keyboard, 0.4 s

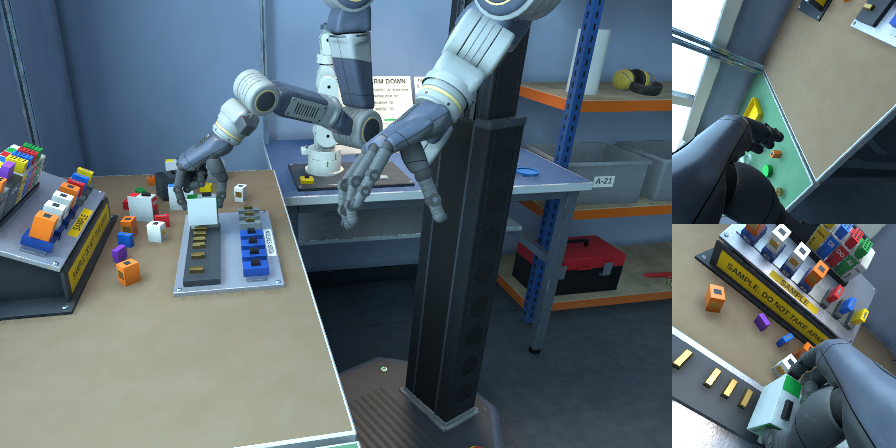R -251 364 910, 0 100 0, -98 0 -21, 31, tips 13 15 124, 14 77 125, 6 45 63, -10 43 56, -22 42 51. L 79 241 577, 7 92 -38, 98 0 19, 96, tips 15 12 123, 21 -106 124, 4 -106 125, -13 -107 122, -28 -104 102. Base. Camera 1244, 1 40 91, 100 -3 0

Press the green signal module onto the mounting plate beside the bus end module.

R> d1 f10 w3 k1 e2 l1 x15
